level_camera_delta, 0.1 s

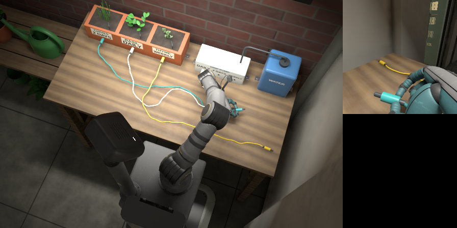R 280 1668 693, 71 71 1, 2 0 -100, 3, tips 15 27 91, 17 48 93, 6 38 53. Base. Camera 2570, -1 93 38, 100 1 0

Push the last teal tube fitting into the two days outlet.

R475499523498476502497t501509496i501490494m500500500 B500500500
